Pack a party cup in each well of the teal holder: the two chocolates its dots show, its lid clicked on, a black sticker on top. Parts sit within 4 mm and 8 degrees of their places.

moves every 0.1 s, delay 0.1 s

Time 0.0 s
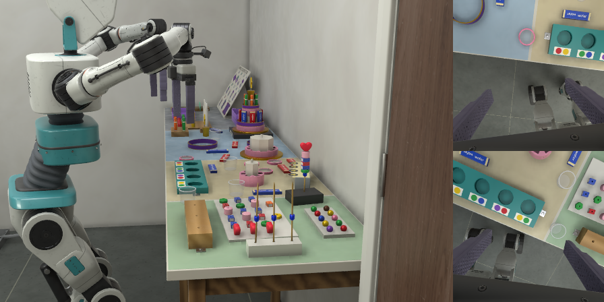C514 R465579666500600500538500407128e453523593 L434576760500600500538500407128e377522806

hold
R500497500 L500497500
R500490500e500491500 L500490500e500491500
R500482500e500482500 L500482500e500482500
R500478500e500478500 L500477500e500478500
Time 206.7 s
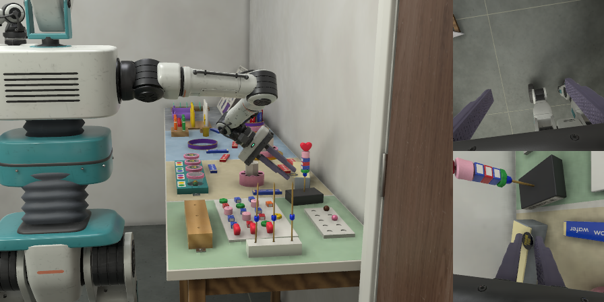C514 R554626668578562490439579508022e524547613 L336565670500600500599500512128e275510627

R500493500500500500495
R501493500
R502494500
R501498500500500500495
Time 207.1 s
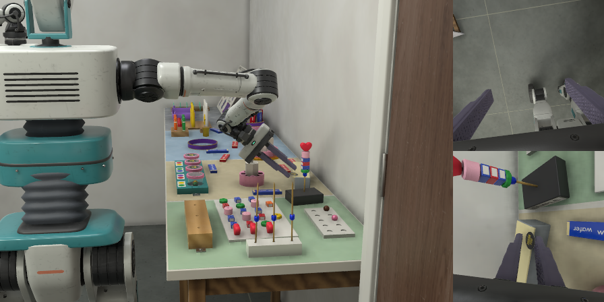C514 R554623668578562490439579508017e524546612 L336565670500600500599500512128e275510627

hold
R500500500500500500497
hold
R500500500500500500497
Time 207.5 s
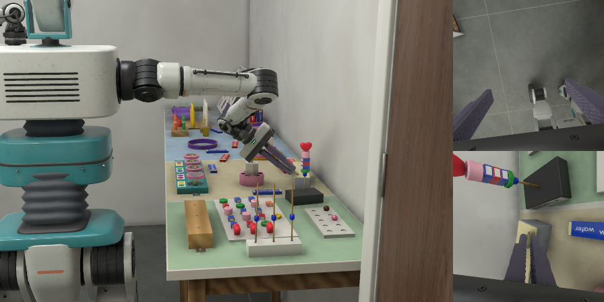C514 R554623668578562490439579508008e524546612 L336565670500600500599500512128e275510627

hold
hold
R496486500
R489472501500499501500
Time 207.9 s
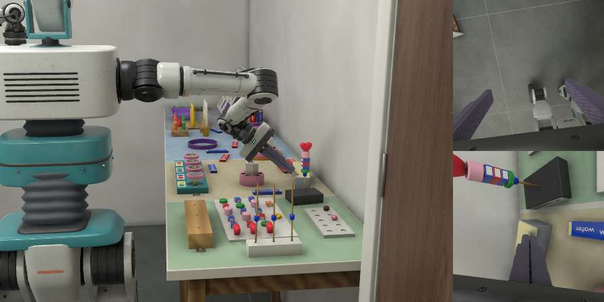C514 R554623668578562490439579508001e524546612 L336565670500600500599500512128e275510627

R475469502500498504500
R461475502500497506500
R452486503501496507500
R448495504501495507500
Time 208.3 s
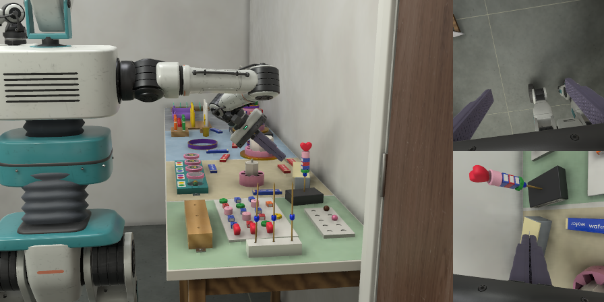C514 R544611669575566493435575506000e525543609 L336565670500600500599500512128e275510627

R446500505500495508500
R445502504499495508500
R445503504500495508500e493506523
R445503503500495508500
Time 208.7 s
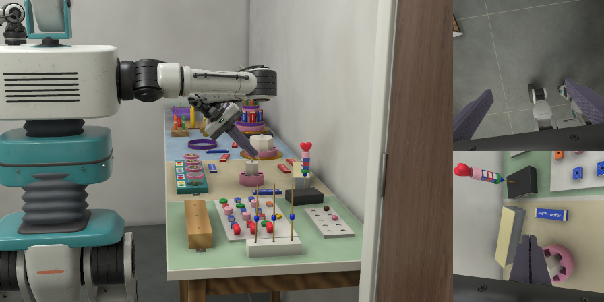C514 R521610670567574499426567501000e523546615 L336565670500600500599500512128e275510627

R445502504499496509500
R446503503499496509500
R447507503499495508500
R450511503499495507500
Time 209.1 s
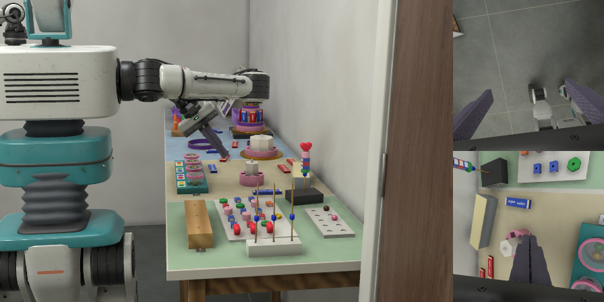C514 R494611672556583504418556495000e517550629 L336565670500600500599500512128e275510627

R464516502499497506500
R480519501500498504500
R492513500500499502500
hold
